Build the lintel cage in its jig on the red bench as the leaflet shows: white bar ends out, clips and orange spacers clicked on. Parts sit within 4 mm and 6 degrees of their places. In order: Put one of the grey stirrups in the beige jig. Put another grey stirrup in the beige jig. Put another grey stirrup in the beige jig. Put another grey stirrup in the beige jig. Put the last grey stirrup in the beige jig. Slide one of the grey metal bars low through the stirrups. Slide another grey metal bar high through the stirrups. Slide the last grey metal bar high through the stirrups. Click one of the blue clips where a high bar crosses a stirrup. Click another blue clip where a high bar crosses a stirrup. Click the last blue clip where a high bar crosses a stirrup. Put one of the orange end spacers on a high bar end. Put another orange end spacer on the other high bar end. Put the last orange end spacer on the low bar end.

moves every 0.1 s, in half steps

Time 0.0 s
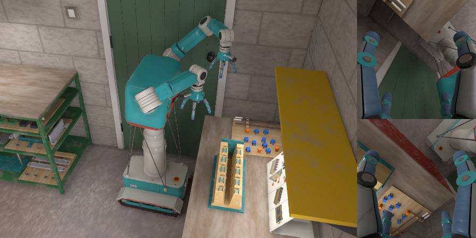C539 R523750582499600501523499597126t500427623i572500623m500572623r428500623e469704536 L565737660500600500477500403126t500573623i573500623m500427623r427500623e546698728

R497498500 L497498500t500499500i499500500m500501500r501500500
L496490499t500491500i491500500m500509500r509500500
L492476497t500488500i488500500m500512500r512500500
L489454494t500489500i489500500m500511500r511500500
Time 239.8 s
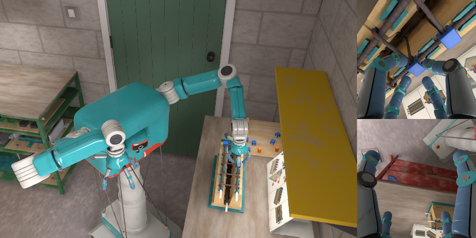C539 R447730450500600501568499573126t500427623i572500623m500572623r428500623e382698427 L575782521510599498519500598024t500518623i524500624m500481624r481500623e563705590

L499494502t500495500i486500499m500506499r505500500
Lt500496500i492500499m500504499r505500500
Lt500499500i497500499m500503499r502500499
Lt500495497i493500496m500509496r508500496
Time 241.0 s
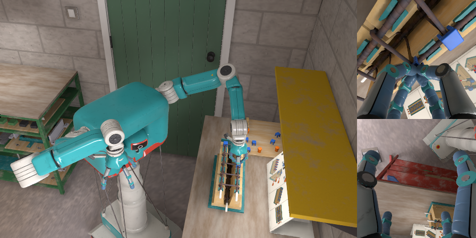C539 R446730450500600501568499573126t500427623i572500623m500572623r428500623e382698427 L575783521511599498519500598002t500508621i507500620m500493621r493500621e562705590

Lt500489494i485500491m500516491r516500490
Lm500514492
L500520497
L500510497t500494497i490500494m500510494r510500494
L500496497t500499500i498500499m500502499r502500498
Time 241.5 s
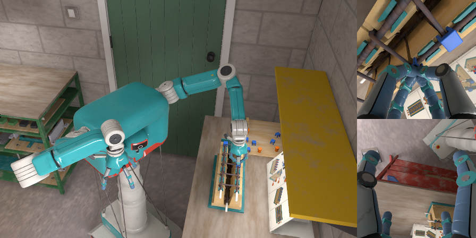C539 R446730450500600501568499573126t500427623i572500623m500572623r428500623e382698427 L575783521511599498519500598000t500507620i506500620m500493620r494500620e562705590

L500490497t500513502i513500502m500487502r487500502
Lt500515503i516500503m500485503r484500503
Lt500512502
hold
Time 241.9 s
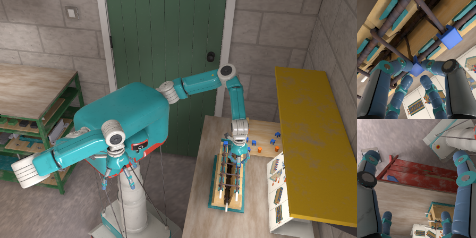C539 R446730450500600501568499573126t500427623i572500623m500572623r428500623e382698427 L575782521511599498519500598026t500521623i519500623m500481623r481500623e562704590

Lr497500500
L499498502
L499502502
L499510502
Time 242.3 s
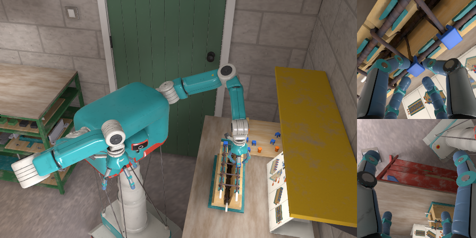C539 R447730450500600501568499573126t500427623i572500623m500572623r428500623e382698427 L575783521511599498519500598030t500522623i522500623m500478623r478500623e562705590

L499510502
hold
hold
L500502500
L501502498t500496500i497500500m500504500r504500500
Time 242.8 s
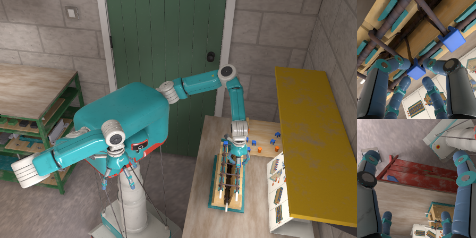C539 R446730450500600501568499573126t500427623i572500623m500572623r428500623e382698427 L575784521510599498519500598030t500522623i521500622m500478623r478500623e563705590

Lt500495500i496500501m500505500r505500500
Lt500495500m500505500
Lt500495500i497500501m500506500r505500500
L502502501t500495500i496500501m500506500r505500500
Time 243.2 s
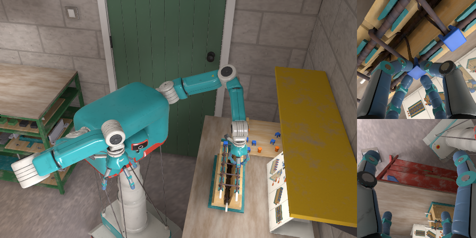C539 R446730450500600501568499573126t500427623i572500623m500572623r428500623e382698427 L575784521510599498519500598020t500516624i516500623m500483624r483500623e563705589

Lt500499500i496500501m500501500r501500500
Lt500497498i497500499m500506497r504500498
Lt500491495i491500495m500513493r512500494
Lt500486493i484500491m500520489r519500490
Lt500486493i482500490m500521488r520500489
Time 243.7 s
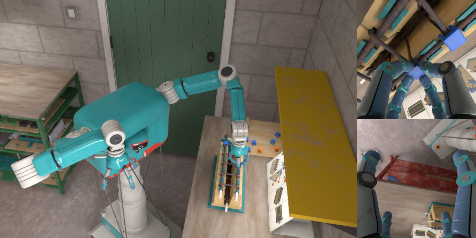C539 R446730450500600501568499573126t500427623i572500623m500572623r428500623e382698427 L575784521510599498519500598017t500515623i515500622m500485623r485500622e563705589

Lt500486493
L500498500r518500490
L500496500i482500490
L500492500r517500491
L500490500
Lt500491495i488500493m500515492r508500496
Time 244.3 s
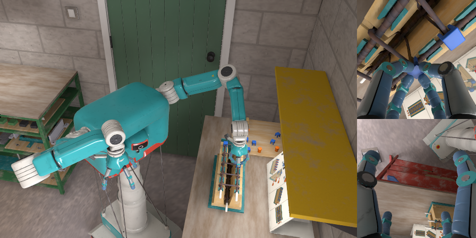C539 R447730450500600501568499573126t500427623i572500623m500572623r428500623e382698427 L575784521511599498519500598016t500514623i514500622m500485623r487500622e562705589

L499492502t500490495i487500493m500516492r509500496
Lt500489494i485500491m500518490r511500494
Lt500487493i483500490m501520489r513500493
Li482500489m501520488r514500492
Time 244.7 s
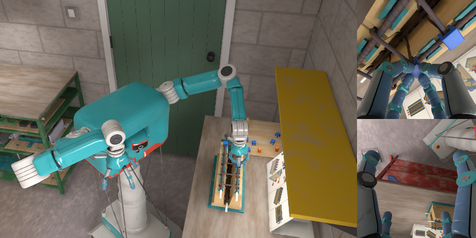C539 R447730450500600501568499573126t500427623i572500623m500572623r428500623e382698427 L575783521511599498519500598009t500511621i512500621m500489622r491500620e562705590

L502496501t500492495i486500492m500515491
L502492501i487500493r504500498
L502490501t500490494i485500491m500516490r503500499
L500490500
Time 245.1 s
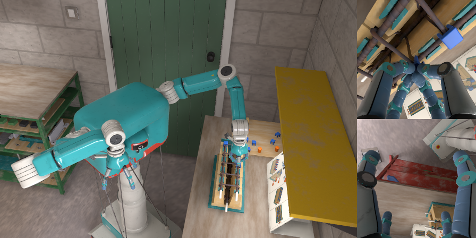C539 R447730450500600501568499573126t500427623i572500623m500572623r428500623e382698427 L575782521510599498519500598009t500511621i512500621m500489622r500500615e562705590

hold
hold
hold
Lt500492495i487500492m500515491r498500501
L502492501t500497498i493500497m500507496r492500505
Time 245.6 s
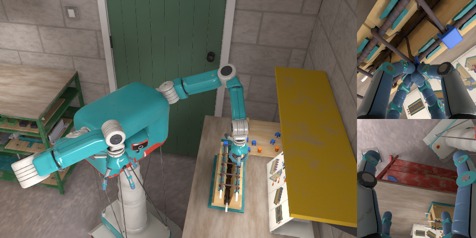C539 R447730450500600501568499573126t500427623i572500623m500572623r428500623e382698427 L575782521510599498519500598010t500511621i512500621m500488622r501500615e562705590

Lt500508501i506500501m500493500r479500508
Lt500512502i511500502m500488502r477500508
Lt500512502i512500502m500487502r482500505
hold
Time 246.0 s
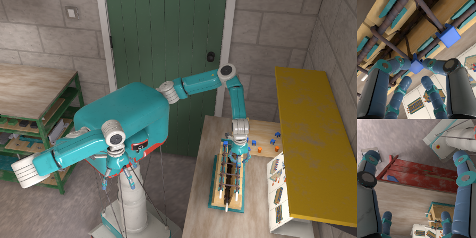C539 R447730450500600501568499573126t500427623i572500623m500572623r428500623e382698427 L575782521511599498519500598031t500523623i522500623m500478623r479500623e562704590

L497498500t500502500
L497498500500500503500i501500500m500499500
L499502502501500511500
L500504500505500519500
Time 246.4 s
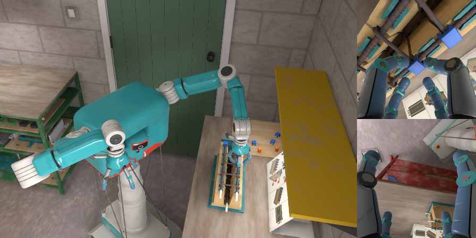C539 R446730450500600501568499573126t500427623i572500623m500572623r428500623e382698427 L575782521505600499519500598034t500524623i524500623m500476623r477500623e563705590

L500502500503500515500
hold
hold
L499502504
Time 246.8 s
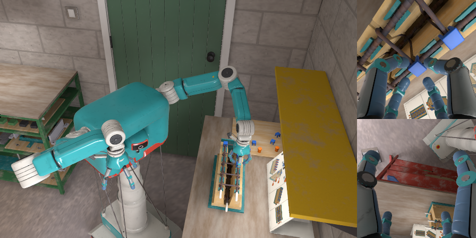C539 R446730450500600501568499573126t500427623i572500623m500572623r428500623e382698427 L575783521500600500519500598034t500524623i524500623m500476623r477500623e563707589

L498506506
L499508504
L499504502
L499500502
